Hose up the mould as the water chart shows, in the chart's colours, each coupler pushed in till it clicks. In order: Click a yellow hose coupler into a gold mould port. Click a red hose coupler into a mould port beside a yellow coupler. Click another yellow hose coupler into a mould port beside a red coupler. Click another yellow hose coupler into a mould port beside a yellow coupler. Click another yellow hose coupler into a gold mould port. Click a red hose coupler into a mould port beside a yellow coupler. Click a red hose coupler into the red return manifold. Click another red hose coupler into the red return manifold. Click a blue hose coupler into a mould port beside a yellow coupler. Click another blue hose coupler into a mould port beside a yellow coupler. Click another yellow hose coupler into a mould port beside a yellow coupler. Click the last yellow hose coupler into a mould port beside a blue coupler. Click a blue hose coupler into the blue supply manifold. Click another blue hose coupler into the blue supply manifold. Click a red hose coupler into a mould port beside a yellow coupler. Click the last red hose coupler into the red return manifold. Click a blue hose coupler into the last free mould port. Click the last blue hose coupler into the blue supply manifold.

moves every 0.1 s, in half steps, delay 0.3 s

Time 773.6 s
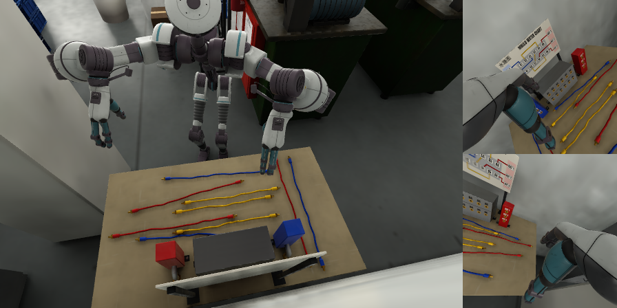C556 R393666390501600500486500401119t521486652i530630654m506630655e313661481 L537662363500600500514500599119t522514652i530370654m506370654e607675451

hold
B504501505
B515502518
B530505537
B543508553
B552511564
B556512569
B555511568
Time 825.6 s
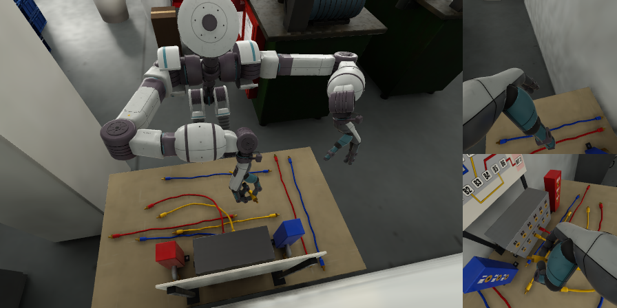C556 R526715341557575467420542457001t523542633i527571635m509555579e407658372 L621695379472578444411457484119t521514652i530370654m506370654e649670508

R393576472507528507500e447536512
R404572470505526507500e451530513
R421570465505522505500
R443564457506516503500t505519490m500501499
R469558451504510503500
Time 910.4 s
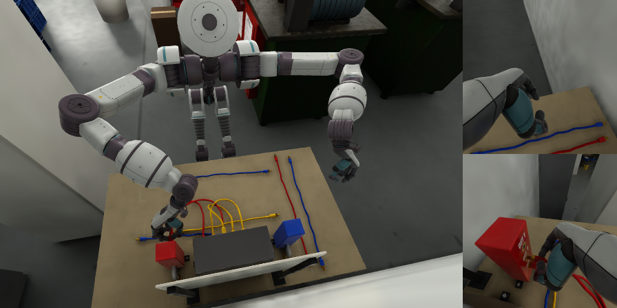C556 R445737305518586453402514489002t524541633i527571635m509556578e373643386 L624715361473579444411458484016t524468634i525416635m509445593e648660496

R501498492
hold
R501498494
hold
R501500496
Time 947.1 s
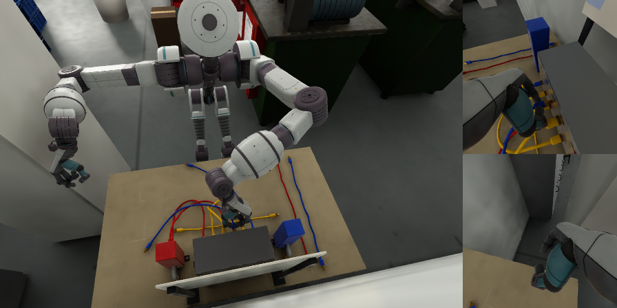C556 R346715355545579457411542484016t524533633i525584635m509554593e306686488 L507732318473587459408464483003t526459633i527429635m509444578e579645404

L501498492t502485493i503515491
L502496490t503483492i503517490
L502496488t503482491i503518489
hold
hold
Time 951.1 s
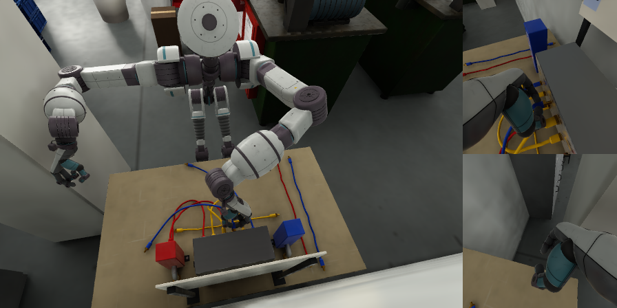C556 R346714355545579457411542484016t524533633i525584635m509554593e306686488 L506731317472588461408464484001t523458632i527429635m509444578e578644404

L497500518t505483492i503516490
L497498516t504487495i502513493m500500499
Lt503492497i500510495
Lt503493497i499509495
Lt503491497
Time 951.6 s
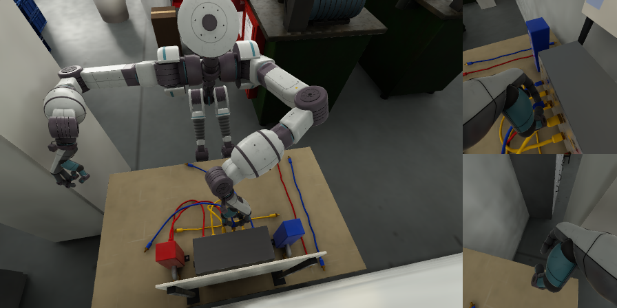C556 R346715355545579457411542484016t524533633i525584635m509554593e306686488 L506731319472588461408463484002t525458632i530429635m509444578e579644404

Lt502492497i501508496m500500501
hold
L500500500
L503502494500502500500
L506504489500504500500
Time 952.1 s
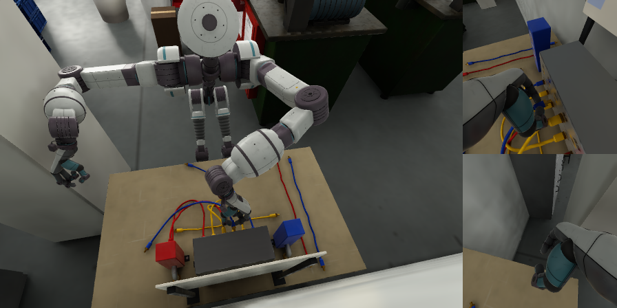C556 R346715355545579457411542484016t524533633i525584635m509554593e306686488 L506731320472588461408463483003t526459633i527429635m509444578e579644404

L505502487
L502500488
L501500492
L501502496
L503504496t502490496i502510494
L503506494t502488495i503512493
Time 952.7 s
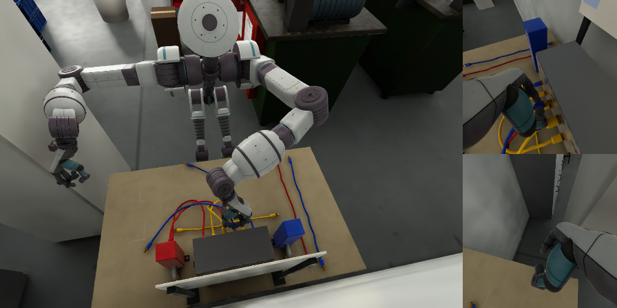C556 R346715355545579457411542484016t524533633i525584635m509554593e306686488 L507731317471588461408463485003t526459633i527429635m509444578e579645404

L503502493t502486494i503514492
L501498492t503484493i503515491
L500496490t503482492i502517489
L500496488i502519488
hold
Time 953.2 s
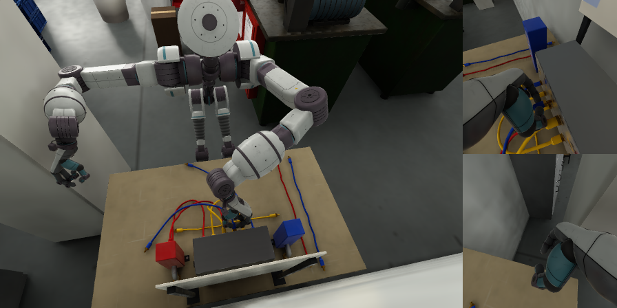C556 R346714355545579457411542484016t524533633i525584635m509554593e306686488 L507732317472588461408464485002t525459632i528429635m509444578e579645404

Lt506482491
Li504518489
hold
hold
L502502490
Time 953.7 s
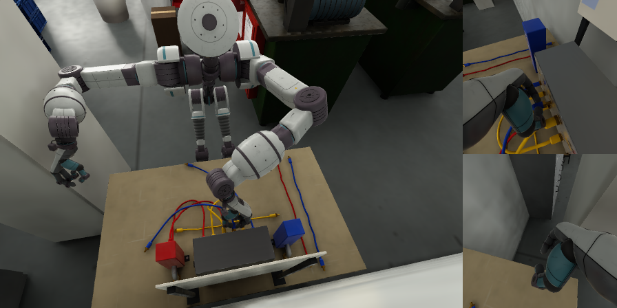C556 R346714355545579457411542484016t524533633i525584635m509554593e306686488 L507731317472588461408464485001t523458632i527429635m509444578e579645404

L503502493
L503500494
L503502496
hold
L504502499
L504500499
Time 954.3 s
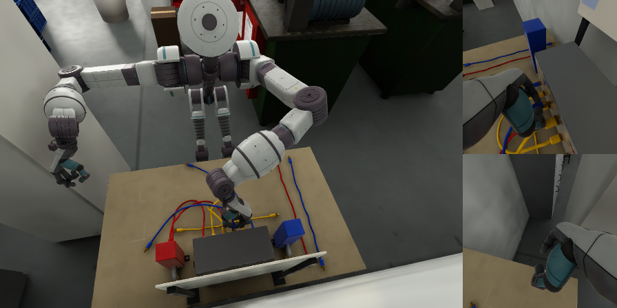C556 R346714355545579457411542484016t524533633i525584635m509554593e306686488 L507731317472588461408464485002t523458632i527429635m509444578e579645404

L504498501
L500494500
L498496498
Lt505485494i503514492
L499500496t505486494
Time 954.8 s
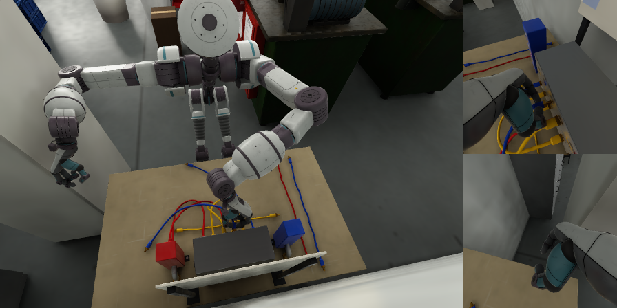C556 R346715355545579457411542484016t524533633i525584635m509554593e306686488 L507732317472588461408464485002t524458632i527429635m509444578e579645404

Lt504484493i503516491
Lt504482492i503518489
L501502496
L496502497
hold
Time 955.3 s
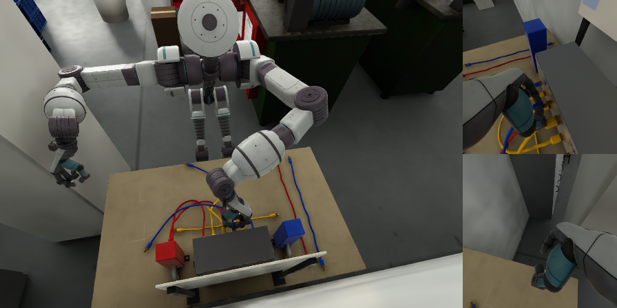C556 R346714355545579457411542484016t524533633i525584635m509554593e306686488 L507731317472588461408463485002t525458632i529429635m509444578e579645404

L500504502
L500504502
L500504500t504483492i503516490
L501500496t504487495i503513493m500500499
L501498494t503492497i500510494
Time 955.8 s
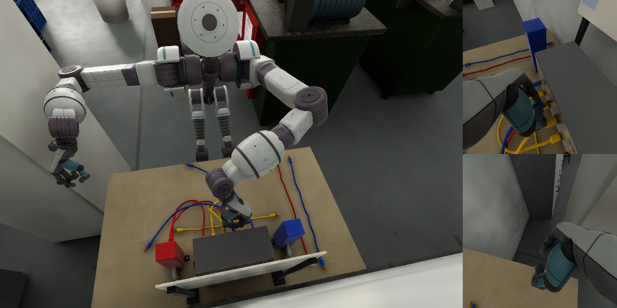C556 R346715355545579457411542484016t524533633i525584635m509554593e306686488 L506731317472588461408463485002t525458632i527429635m509444578e579645404

Lt504491496i498512493
L503498496t504489495
L504502501t504486494i502513492m500500501
L506504501t504484493i503515491
Lt504482492i504517490
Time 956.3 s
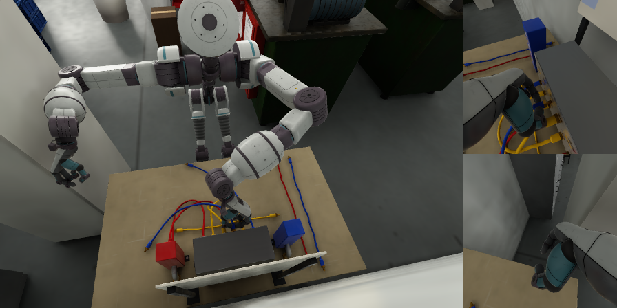C556 R346714355545579457411542484016t524533633i525584635m509554593e306686488 L506731317471588461408463485002t525459633i527429635m509444577e578645404

L504502503t503486494i503513492
L502500500t503489496i502511494
L502500498t502493498i501508496
L501500496
L501500494t502491497i502509495
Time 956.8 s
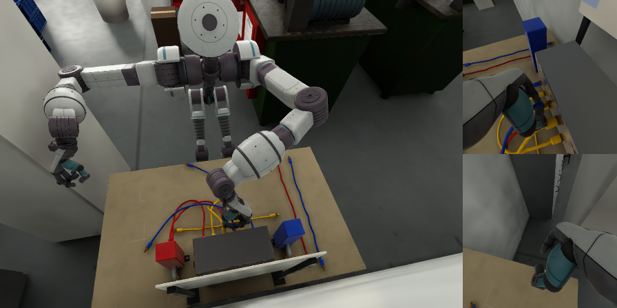C556 R346715355545579457411542484016t524533633i525584635m509554593e306686488 L507732317471588461408463485002t526459633i527429635m509444578e579645404

L499500494t502489496i502511494
L497500495t503487494i503513492
L496500497t503485493i503514491
L500500500t503483492i504516490
L500498498t502482491i503518488
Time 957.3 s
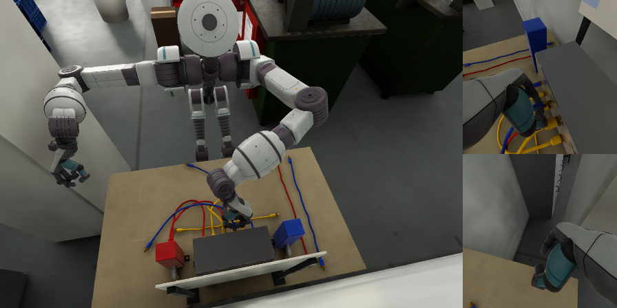C556 R346714355545579457411542484016t524533633i525584635m509554593e306686488 L507732317472588461408464485002t526459633i527429635m509444578e579645404

L502498500i504518489
L502494502t503484492i504516490
L502496500t503482491i504518488
L500498498t502485493i503515491
L501502496t501489496i502511494m500500499
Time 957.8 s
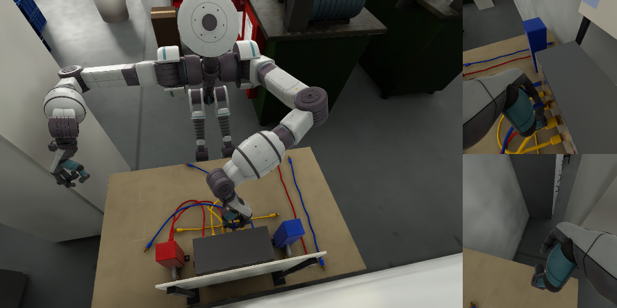C556 R346715355545579457411542484016t524533633i525584635m509554593e306686488 L507732317472588461408463485002t526458633i527429635m509444578e579645404

L501500496t501493497i501508495
L501500494t502491496i502510494
L501502496t502489495i502512493m500500501
L499504496t503486494i503514492
L498502498t502485493i503515491
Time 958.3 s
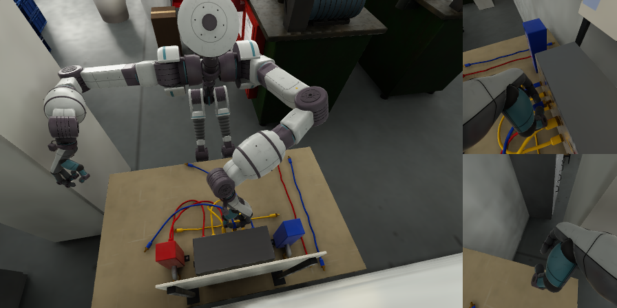C556 R346714355545579457411542484016t524533633i525584635m509554593e306686488 L507731317472588461408463485002t526459633i527429635m509444577e579645404

L500500500t503483492i504517489
L502498498t503482492i504518489
L503500496
Lt503484493i504516490
L501500494t503482491i504518488
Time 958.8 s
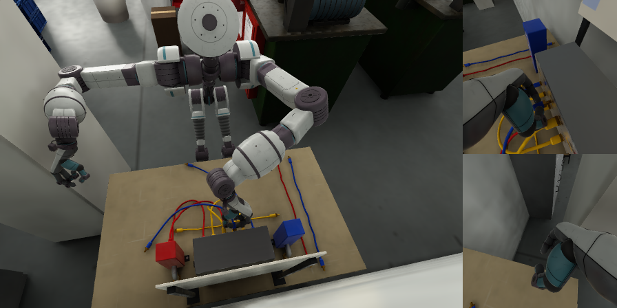C556 R346715355545579457411542484016t524533633i525584635m509554593e306686488 L507731317472588461408463485002t526459632i527429635m509444578e579645404

hold
L498498498i504518489
hold
L499500496
hold
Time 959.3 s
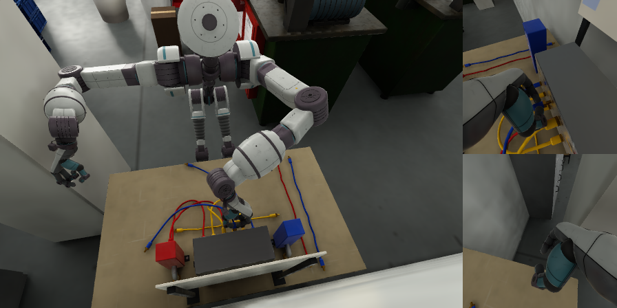C556 R346714355545579457411542484016t524533633i525584635m509554593e306686488 L507731317472588461408463485002t525458633i527429635m509444578e579645404

L501500494
hold
L499500496
L496500497
hold
L499500496
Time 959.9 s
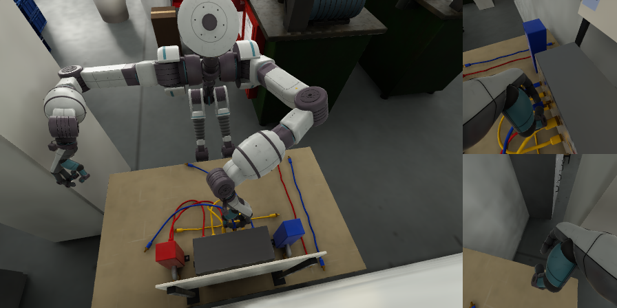C556 R346714355545579457411542484016t524533633i525584635m509554593e306686488 L507731317472588461408463485002t525458633i527429635m509444578e579645404

L501500494
hold
hold
L499502496
hold
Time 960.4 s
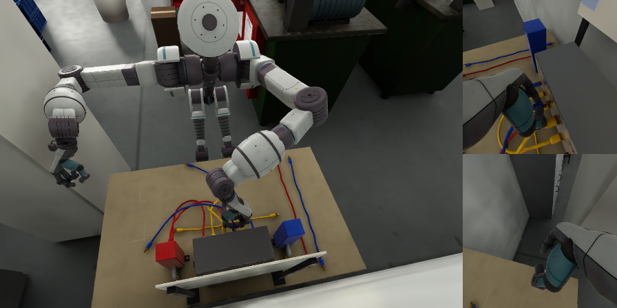C556 R346714355545579457411542484016t524533633i525584635m509554593e306686488 L506731317472588461408463485002t526458633i527429635m509444578e579645404

L499500496
hold
hold
hold
hold
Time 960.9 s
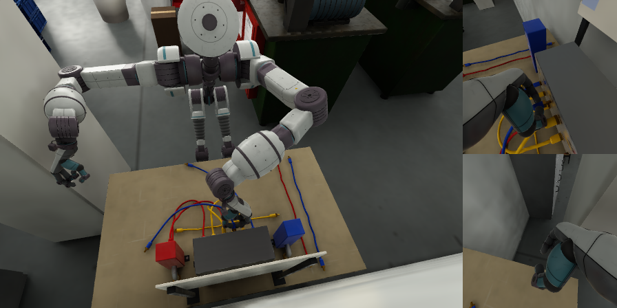C556 R346714355545579457411542484016t524533633i525584635m509554593e306686488 L506731317472588461408463485002t526458632i527429635m509444578e579645404

L496504497
L494504497
L496502499
L498504502t502484493i504517490
L502504500t502482491i504518488
Lt502486494i503515491
L503498496t501490496i502512493m500500498
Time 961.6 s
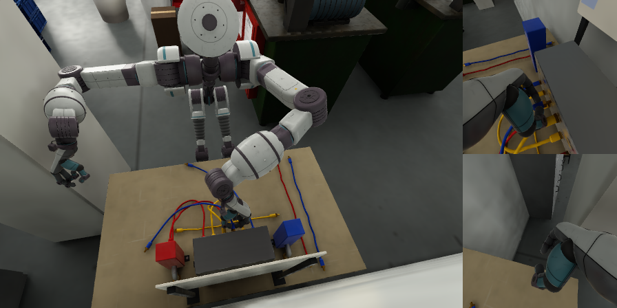C556 R346715355545579457411542484016t524533633i525584635m509554593e306686488 L506731317472588461408463485002t526458633i527429635m509444578e578645404

L501500496t501493498i502509495
L501500494t501492497m500500499
L501500496t502490496i503511493m500500501
Lt502488494i503513492
L502502500t502486494i502515491
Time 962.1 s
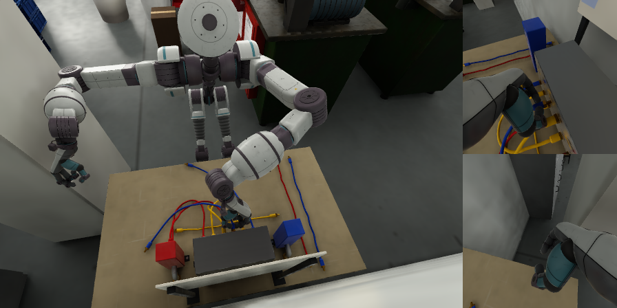C556 R346714355545579457411542484016t524533633i525584635m509554593e306686488 L506732317471588461408463485002t525459633i527429635m509444577e578646404

Lt503484492i502517489m500500501
Lt503482491i504518488
L500500502t503484492i504517489
L502502500t503483492
L502502498t502487494i503514491m500500499
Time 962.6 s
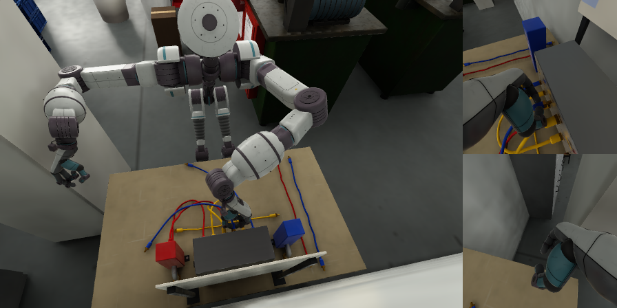C556 R346715355545579457411542484016t524533633i525584635m509554593e306686488 L506732317471588461408463485002t525458633i527429635m509444578e579646404

L501500496t501491496i502511494m500500498
L501498496t501492497i502509495m500500499
L501500494t501490496i502511493
L499500496t502488495i503513492m500500501
L500500498t502486494i503515491
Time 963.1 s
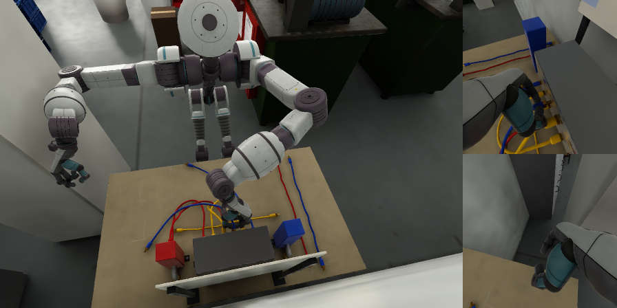C556 R346714355545579457411542484016t524533633i525584635m509554593e306686488 L506732317472588461408463485002t525459633i527429635m509444577e579646404

L502500500t503484493i504517490
Lt503482491i504518488
L500502498
L501500496t503484493i504517490
L501500494t503482491i504518488
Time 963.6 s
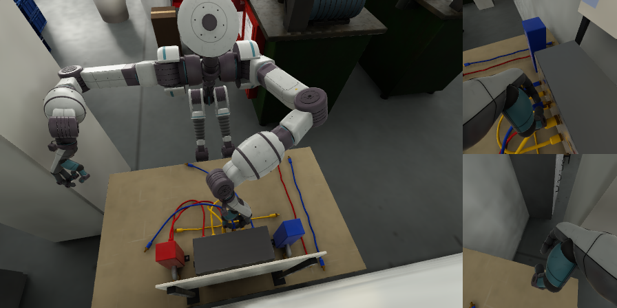C556 R346715355545579457411542484016t524533633i525584635m509554593e306686488 L507732317472588461408463485002t525458633i527429635m509444578e579646404

hold
L503500494
L504500499
L502500498
L501500496
L501500494
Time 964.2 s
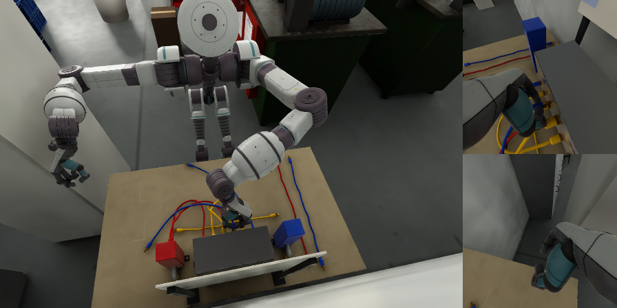C556 R346714355545579457411542484016t524533633i525584635m509554593e306686488 L507732317472588461408464485002t525458633i527429635m509444578e579646404

hold
hold
hold
L504498499
hold
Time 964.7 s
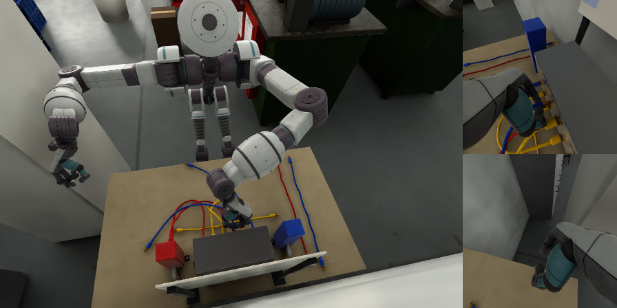C556 R346714355545579457411542484016t524533633i525584635m509554593e306686488 L507732317472588461408464485002t525458633i527429635m509444578e579646404

L503500496
L501500494
hold
L501500492
L503500496
L502498498
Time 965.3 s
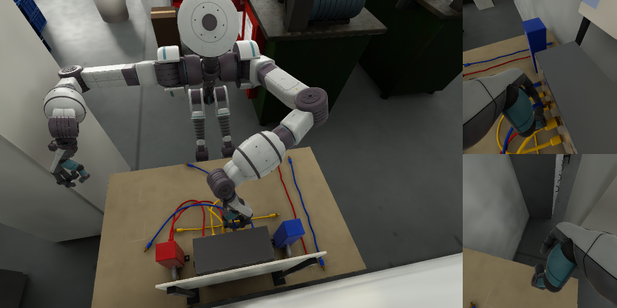C556 R346714355545579457411542484016t524533633i525584635m509554593e306686488 L507732317472588461408464485002t525458633i527429635m509444578e580646404

L501498496
hold
L501498494
hold
L501500494
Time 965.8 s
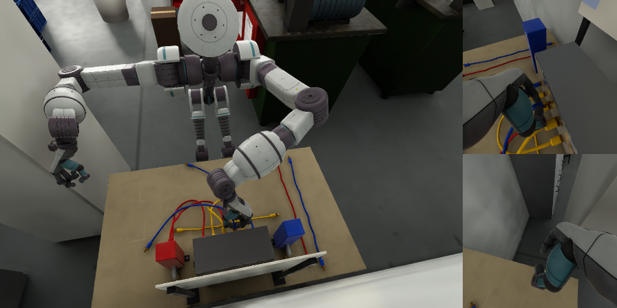C556 R346715355545579457411542484016t524533633i525584635m509554593e306686488 L507732317472588461408464485002t525458632i527429635m509444578e580646404

L501498496
L500496498
hold
L501500496
hold
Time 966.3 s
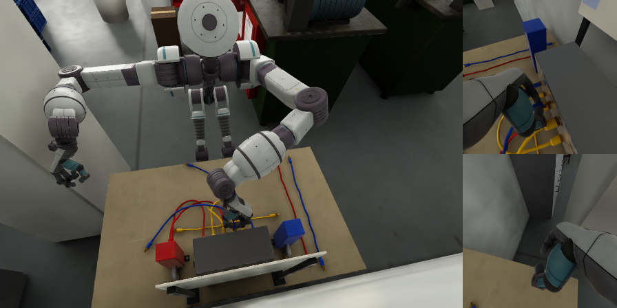C556 R346714355545579457411542484016t524533633i525584635m509554593e306686488 L507731317472588461408464485002t525458632i527429635m509444578e580646404

L501500494
hold
L501496496
L500500498
L501500496
hold
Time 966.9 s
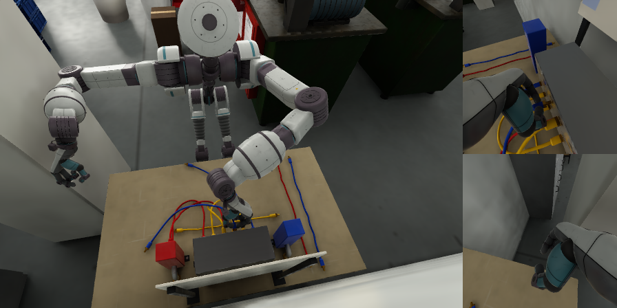C556 R346714355545579457411542484016t524533633i525584635m509554593e306686488 L507731317472588461408464485002t525458632i527429635m509444578e580646404

L501500494
hold
L501500494
L498496498
L496496497
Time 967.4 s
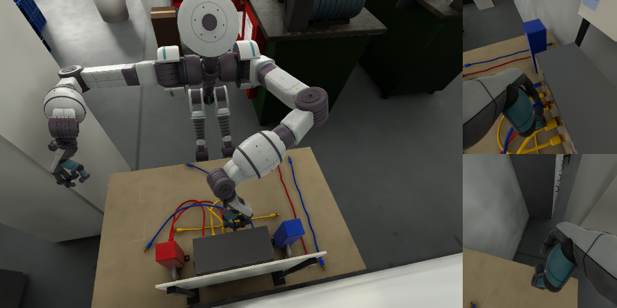C556 R346714355545579457411542484016t524533633i525584635m509554593e306686488 L507731317472588461408464485002t525458632i527429635m509444578e580646404

hold
L496498499
hold
L494498501
L494500501t502486494i503515491
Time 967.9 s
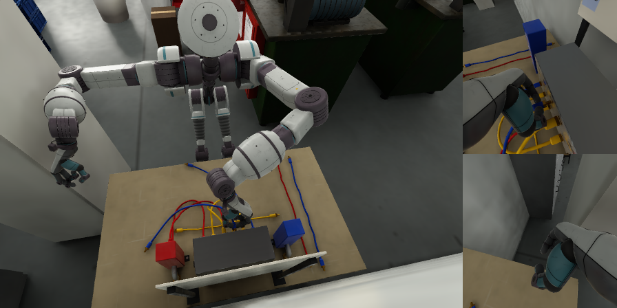C556 R346715355545579457411542484016t524533633i525584635m509554593e306686488 L507731317472588461408464485002t525458632i527429635m509444578e580646404

L496500499t502490496i502512493m500500499
L499500496t502493498i502509495
hold
L501500494t502492497m500500501
L503500494t501490495i502511493
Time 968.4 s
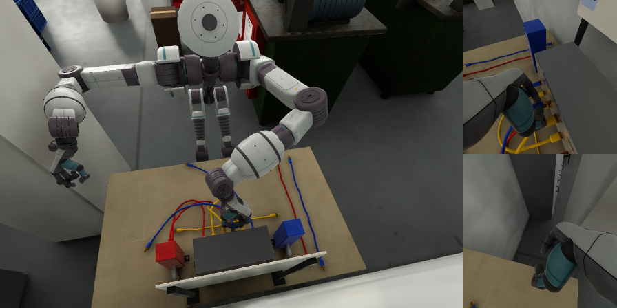C556 R346715355545579457411542484016t524533633i525584635m509554593e306686488 L506731317472588461408464485002t525458633i527429635m509444578e579646404

L505500495t502487494i503513492
L505502497t502486494i503515491
L500502500t503484493i503517490
L498502498t504482491i503519488
L498502500t503484492i504517489
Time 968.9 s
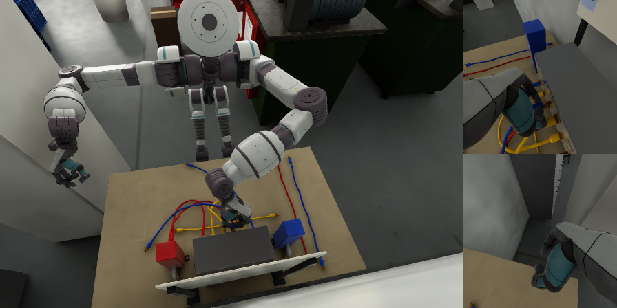C556 R346714355545579457411542484016t524533633i525584635m509554593e306686488 L506730317472588461408464485002t525459633i528429635m509444578e579646404

L496502501t502487494i503514491
L498502500t502485493i503516490
L500502498t502489495i503512492
L503500496t501493497i500509494m500500499
L501498494t502491496i498511493
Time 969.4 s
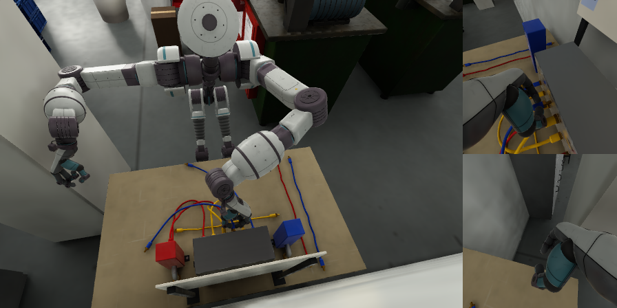C556 R346715355545579457411542484016t524533633i525584635m509554593e306686488 L506731317472588461408463485002t525459633i527429635m509444578e579646404

Lt503488495i501512493m500501500
L500502500t503490496i502510494m500500501
Lt503488495i502512493
L500502498t503486494i502514492
Lt502490496i502510494m500500499
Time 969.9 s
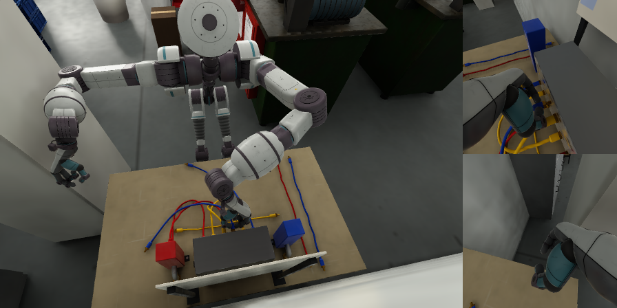C556 R346714355545579457411542484016t524533633i525584635m509554593e306686488 L506731316471588461408463485002t525459633i527429635m509444577e578646404

hold
Lt502488495i502512493m500501500
Lt502486494i503514492m500500501
Lt502483493i503516490
L502502502t503481492i504518489
L501500506502500502500i502519488
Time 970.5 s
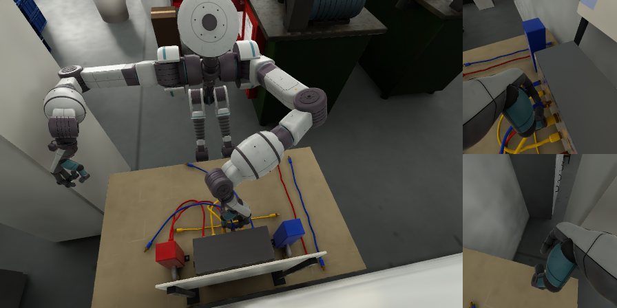C556 R346714355545579457411542484016t524533633i525584635m509554593e306686488 L506731316472588461408464485002t525459633i527429635m509444577e579646404

L498500512t504482491
L497500516t503486493i503516490m500500499
L498500512t502490496i502512493m500499498
Lt502493497i502509495
Lt501493497m500501500
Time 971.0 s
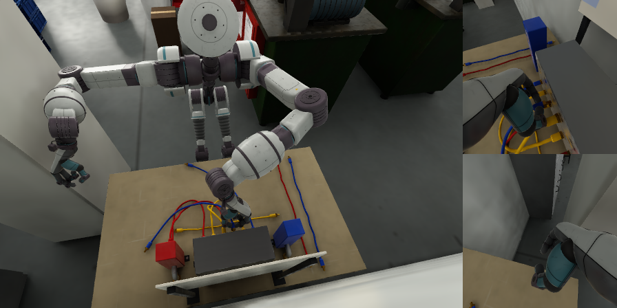C556 R346715355545579457411542484016t524533633i525584635m509554593e306686488 L506731317471588462408463485001t525458633i528429635m509444579e580646404

Lm500501501
hold
hold
L505496497494498499500
L507496493490496498500
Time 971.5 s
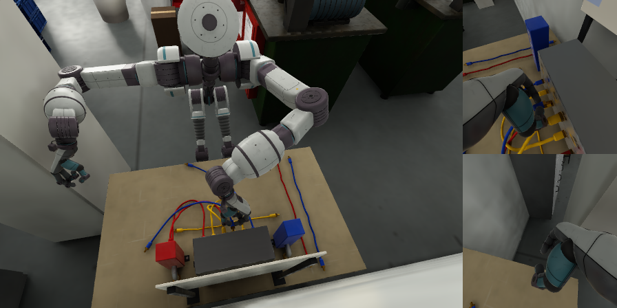C556 R346715355545579457411542484016t524533633i525584635m509554593e306686488 L505731319471588462408463485002t526459633i527429635m509444577e580646404

L507496493492496499500
L503500493
L502500490
L502500490
L501500494
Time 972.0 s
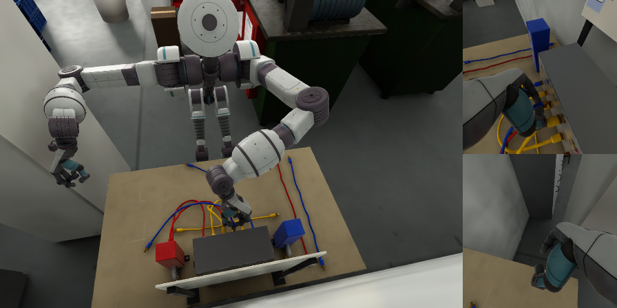C556 R346715355545579457411542484016t524533633i525584635m509554593e306686488 L506731318472586458408463485002t526459633i527429635m509444578e581646405

L501502496
L502506498
L502506498
L501504496
L501498494
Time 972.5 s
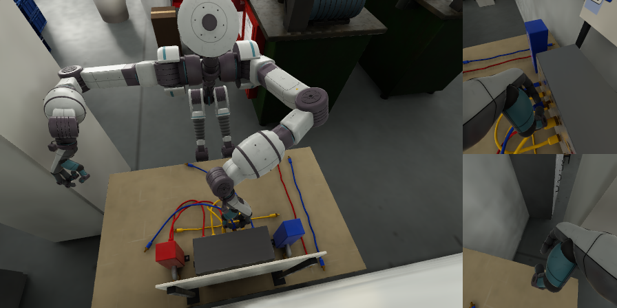C556 R346715355545579457411542484016t524533633i525584635m509554593e306686488 L507731316472586457409463484002t526459633i527429635m509444578e580646404

L501498492t501491496i502510494m500500501
L501498492t501488495i502512492
Lt502486494i503514491
L501498494t503485493i504516490
Lt503483492i503518489
